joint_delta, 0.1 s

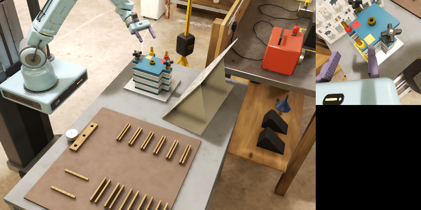R joints -40 32 25 109 -104 94 -67, 449 319 212, 73 -46 -51, -54 -84 -2, 63. Torso joints 541. Base. Camera 1027 -869 962, -28 69 -66, 91 40 4

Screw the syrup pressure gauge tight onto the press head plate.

R511444518547567526557500 B500500500
